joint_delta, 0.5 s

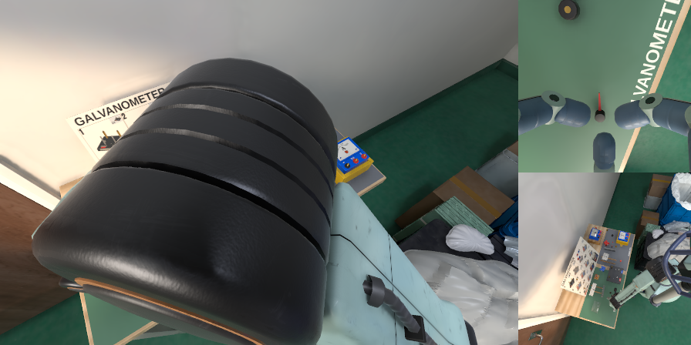R joints -71 32 113 -12 34 -109, 130 435 52, 0 -1 -100, -98 -17 0, 21, tips 0 -21 132, 15 9 131, -15 8 131. Torso joints 291. Base. Camera 40 206 677, 53 -4 -85, -7 -100 0

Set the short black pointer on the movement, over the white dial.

R473554460495485507502t500502501i502501502m498502502 B500500500
